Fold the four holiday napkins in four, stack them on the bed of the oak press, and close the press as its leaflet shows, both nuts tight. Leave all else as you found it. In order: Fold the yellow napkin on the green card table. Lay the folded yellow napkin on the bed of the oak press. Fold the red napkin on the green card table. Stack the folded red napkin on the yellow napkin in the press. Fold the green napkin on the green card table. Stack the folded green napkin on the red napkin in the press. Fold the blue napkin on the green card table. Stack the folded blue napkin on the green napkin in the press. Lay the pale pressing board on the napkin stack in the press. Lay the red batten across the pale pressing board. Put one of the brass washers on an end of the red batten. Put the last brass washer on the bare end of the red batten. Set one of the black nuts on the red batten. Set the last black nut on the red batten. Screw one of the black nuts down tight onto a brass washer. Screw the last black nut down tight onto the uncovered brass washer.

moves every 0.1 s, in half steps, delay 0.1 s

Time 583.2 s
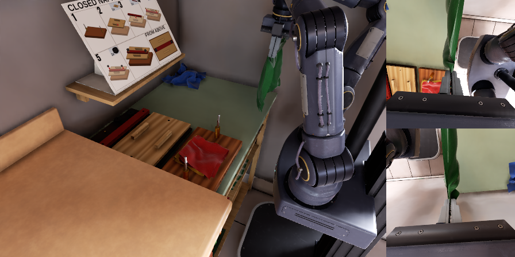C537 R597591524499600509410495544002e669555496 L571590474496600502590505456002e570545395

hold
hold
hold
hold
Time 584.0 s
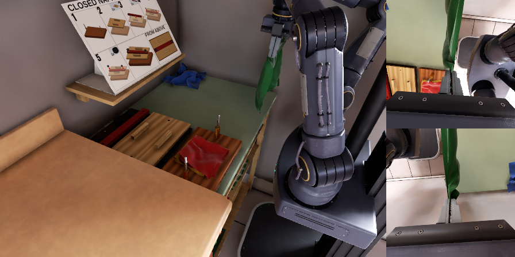C537 R597591524499600509410495544002e669555496 L571590474496600502590505456002e570545395

hold
hold
hold
hold
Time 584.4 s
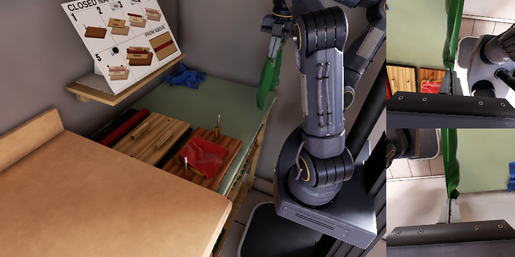C537 R597591524499600509410495544002e669555496 L571590474496600502590505456002e570545395

hold
hold
hold
hold
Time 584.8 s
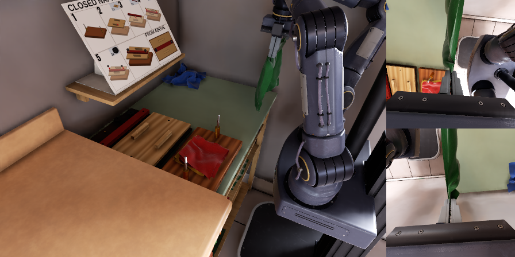C537 R597591524499600509410495544002e669555496 L571590474496600502590505456002e570545395

hold
hold
hold
hold
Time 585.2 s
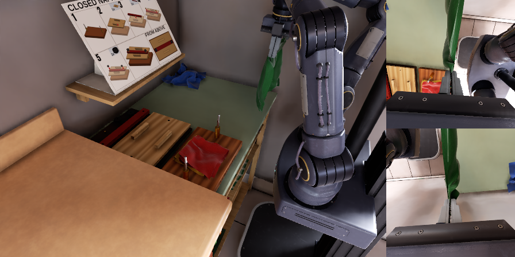C537 R597591524499600509410495544002e669555496 L571590474496600502590505456002e570545395

hold
hold
hold
hold
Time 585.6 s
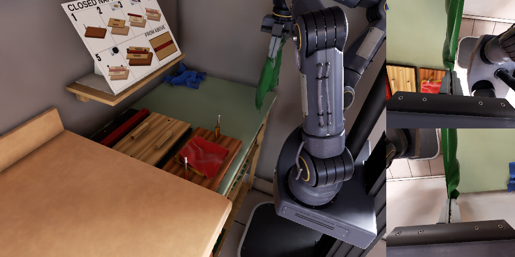C537 R597591524499600509410495544002e669555496 L571590474496600502590505456002e570545395

R519522488500500497500 L520522487499500498500
R541544478499500496500 L540544477496500495500
R552554472498500494500 L551554471498500494500
R549554475497500492500 L548556473498500494500
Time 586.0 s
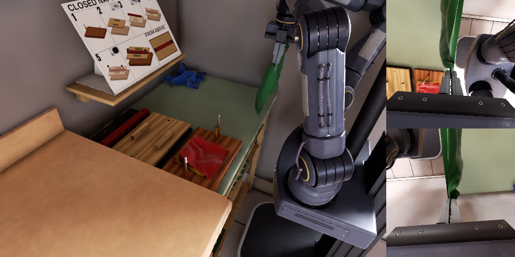C537 R603596521500600508410497544002e674557496 L576596471498600501589502455002e570545393

R531564481497500492500 L531562481496500495500
R511572491498500494500 L511572491496498495500
R503578498499500496500 L501578494497498492500
R500578497499500496500 L499578496
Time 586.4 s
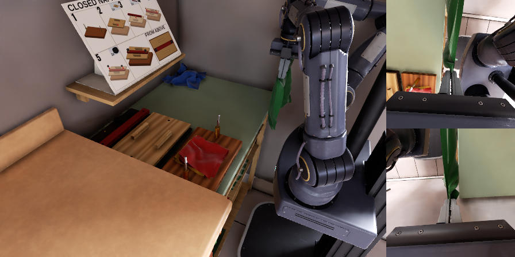C537 R608610519505600506410502544002e680561496 L582610468501600499590498456002e570544391

R502576496498500494500 L502578496496500495500
R503578498498500494500e488492501 L499580496496500495500
R503578498499500496500e484492502 L499578496496500495500
R499574498499500496500e474484500 L498576497499500496500
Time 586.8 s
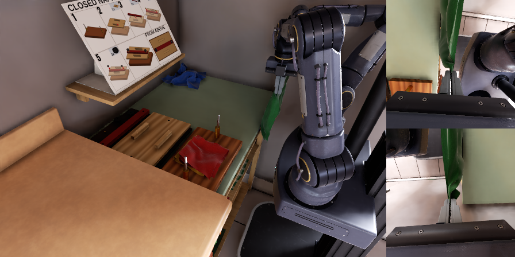C537 R609626519509600504410506544002e679560495 L582626468505600497589494456002e568546395

R484562505500498497500 L482564503499502496500
R465548514500496500500 L464548513499504498500
R456542519500494500500 L455542520500504500500
R456538521500494500500 L455540520500504500500
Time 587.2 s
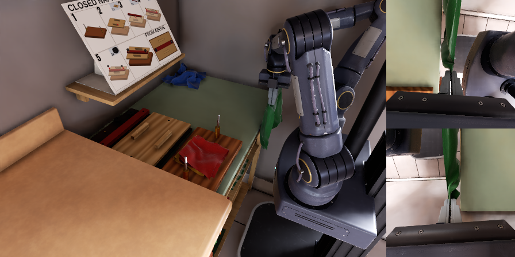C537 R604639521510599503410508542002e670555495 L578638470507600496588492454002e565548400

R456538521502494499500 L453540518500504500500
R455538520 L453540518500506500500
R455538520501496502500 L453540518501506502500
R456536521501494502500 L452540520501504502500
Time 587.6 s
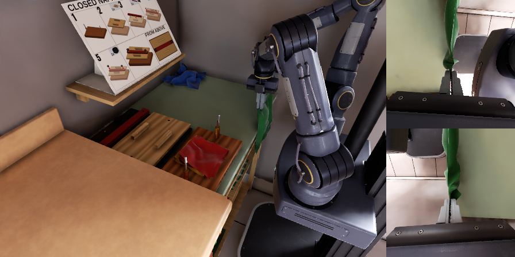C537 R594647525511599503408509539002e648546491 L569646475508600496586491450002e560552406

R454530525501494502500 L449532522500504500500
R450520526500494500500 L447522523500506500500
R447516526500494500500 L443516524501506502500
R444516526500494500500 L443516524501506502500
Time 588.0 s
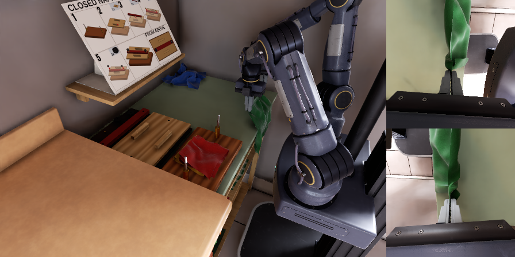C537 R584652530511599503407509534002e625544487 L558652480507600496584492447002e555557412

R445516527501494502500 L443516524500506500500
R445514527501494502500 L443516524500506500500
R447514526 L444516523500504500500
R447514526500496500500e436526509 L446516524501504502500
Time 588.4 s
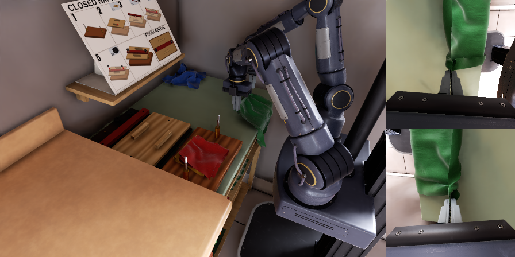C537 R572655536510599503405509530002e611547489 L546655486508600496582492443002e550563416

R447516526500494500500 L446516524501506502500
R445516527502494499500 L443516524500506500500
R447514526502494499500 L443516524500506500500
R448514525501494502500 L447514523501506502500
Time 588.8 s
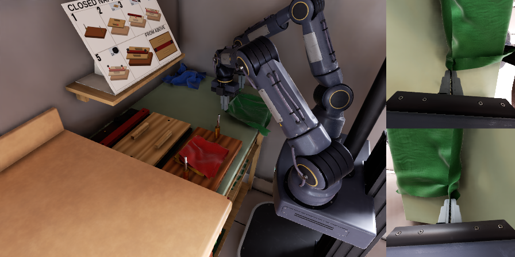C537 R561659542511599503404510527002e598553492 L535659491508600496580491440002e545570421

R447514526501494502500 L446514524501506502500
R448514525500494500500 L447514523500506500500
R453514521500494500500 L453514518500504500500
R462514519 L461514515501504502500
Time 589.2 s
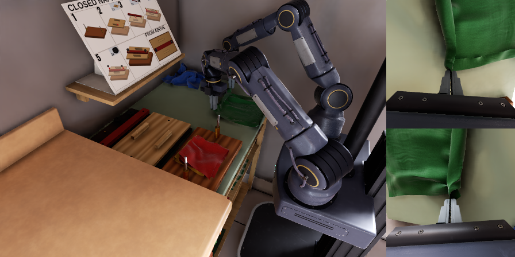C537 R549662547511599503403510522002e589560496 L523662497508600496577491437002e541579427

R465512517501498502500 L464514515501504502500
R467512516500496500500 L464514515500504500500
R464514515e465536510 L462516517
R464516515500496500500 L464514515500504500500
